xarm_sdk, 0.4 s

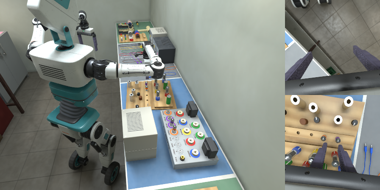R 461 -353 137, 0 0 -100, 92 40 0, 34. L 480 177 282, 0 0 -100, 0 100 0, 128. Base. Camera -626 -763 916, 71 29 -64, 38 -93 -1
right.set_servo_cartesian([461.3, -352.6, 136.8, -179.9, -0.1, 113.4])
right.set_gripper_position(228)
left.set_servo_cartesian([479.6, 176.8, 282.4, 179.9, 0.1, -180.0])
left.set_gripper_position(850)
base.move(0.0, 0.0, 0.0)

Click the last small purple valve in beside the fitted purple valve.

right.set_servo_cartesian([477.0, -339.6, 95.2, -180.3, 0.0, 113.4])
left.set_servo_cartesian([479.4, 176.8, 282.7, 180.0, 0.1, -180.0])
